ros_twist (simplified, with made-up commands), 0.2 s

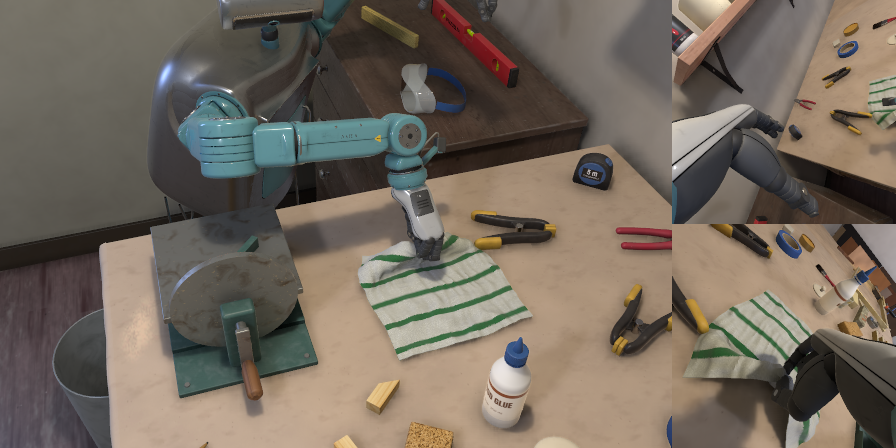R 585 -315 43, -12 12 -99, 69 -70 -17, 0, tips 18 40 106, 19 55 107, 6 45 63. L 534 -5 354, 0 0 -100, -100 0 0, 96, tips 15 12 123, 21 -106 124, 4 -106 125. Camera 784 -1177 902, -28 68 -67, 93 38 -1

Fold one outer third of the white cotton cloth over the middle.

right_twist: {linear: {x: -0.035, y: 0.037, z: -0.063}, angular: {x: -0.23, y: -0.26, z: 0.00}}
right_gripper: {position: 0.000}
right_thumb: {thumb_x: 0.000, thumb_y: 0.000, thumb_z: 0.000}
right_index: {index_x: 0.000, index_y: 0.000, index_z: 0.000}
right_middle: {middle_x: 0.000, middle_y: 0.000, middle_z: 0.000}
left_twist: {linear: {x: 0.000, y: 0.000, z: 0.000}, angular: {x: 0.00, y: 0.00, z: 0.00}}
left_gripper: {position: 0.096}
left_thumb: {thumb_x: 0.000, thumb_y: 0.000, thumb_z: 0.000}
left_index: {index_x: 0.000, index_y: 0.000, index_z: 0.000}
left_middle: {middle_x: 0.000, middle_y: 0.000, middle_z: 0.000}
